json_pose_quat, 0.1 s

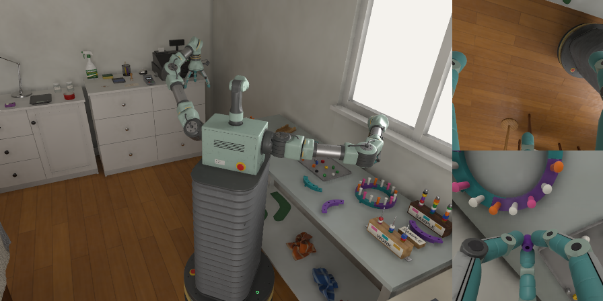R 347 -638 139, 0 0 -100, 26 96 0, 11, tips 0 -14 147, 12 6 147, -11 6 147. L 498 414 399, 0 0 -100, 0 -100 0, 142, tips 0 82 147, 71 -41 147, -71 -41 147. Base. Camera -1323 -427 1044, 82 29 -49, 34 -94 2
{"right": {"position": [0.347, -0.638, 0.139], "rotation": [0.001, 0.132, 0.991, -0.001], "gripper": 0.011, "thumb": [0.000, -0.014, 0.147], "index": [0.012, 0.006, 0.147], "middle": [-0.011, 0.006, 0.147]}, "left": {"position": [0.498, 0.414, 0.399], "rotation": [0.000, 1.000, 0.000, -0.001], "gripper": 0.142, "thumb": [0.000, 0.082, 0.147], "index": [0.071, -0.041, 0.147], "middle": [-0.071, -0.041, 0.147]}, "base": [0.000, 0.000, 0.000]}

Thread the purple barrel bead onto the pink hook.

{"right": {"position": [0.289, -0.664, 0.151], "rotation": [-0.001, 0.133, 0.991, -0.002], "gripper": 0.000, "thumb": [0.000, -0.011, 0.145], "index": [0.007, 0.004, 0.144], "middle": [-0.006, 0.004, 0.144]}}
